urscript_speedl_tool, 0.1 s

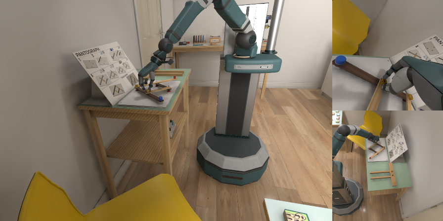R -121 319 886, -6 100 -2, -92 -6 -38, 3, tips 10 34 124, 19 59 125, 6 44 71. Base. Camera 1174, -3 46 89, 100 7 0

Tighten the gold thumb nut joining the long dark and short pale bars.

speedl(in_tool([0.000, 0.000, 0.000, 0.00, 0.00, 0.00]), a=5)
rq_move(254)
set_thumb([0.000, 0.000, 0.000])
set_index([-0.015, -0.002, -0.002])
set_middle([0.000, 0.000, 0.000])
set_base([0.000, 0.000, 0.00])
